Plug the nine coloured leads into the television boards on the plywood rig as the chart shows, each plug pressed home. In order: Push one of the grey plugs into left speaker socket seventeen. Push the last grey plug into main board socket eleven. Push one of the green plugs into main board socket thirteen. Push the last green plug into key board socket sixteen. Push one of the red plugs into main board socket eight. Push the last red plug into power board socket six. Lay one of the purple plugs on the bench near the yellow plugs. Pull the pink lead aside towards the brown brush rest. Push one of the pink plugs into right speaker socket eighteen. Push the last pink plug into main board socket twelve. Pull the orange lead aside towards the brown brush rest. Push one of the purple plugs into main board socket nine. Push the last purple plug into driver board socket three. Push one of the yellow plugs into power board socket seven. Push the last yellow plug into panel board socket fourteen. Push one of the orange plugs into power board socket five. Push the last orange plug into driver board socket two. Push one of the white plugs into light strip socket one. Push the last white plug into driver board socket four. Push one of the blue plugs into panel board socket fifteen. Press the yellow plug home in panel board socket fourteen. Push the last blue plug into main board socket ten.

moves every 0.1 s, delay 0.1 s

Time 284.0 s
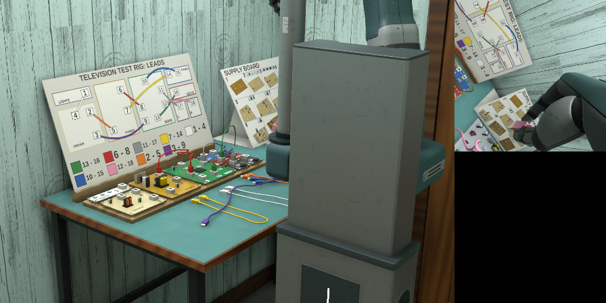C518 R542552716530588536423500564002t516535625i515559627m506545563e579496597

hold
hold
hold
hold
hold
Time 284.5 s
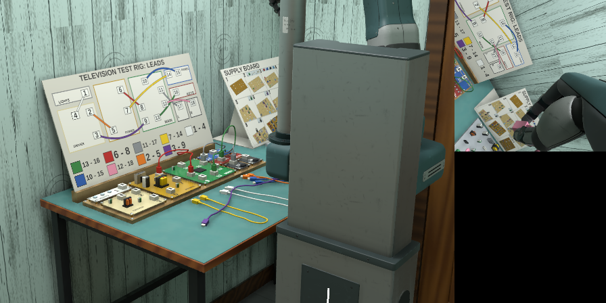C518 R542552716530588536423500564002t516535625i515559627m506545563e579496597

hold
hold
R484500485497500502500
R468501471494500505500
R459502463492500506500
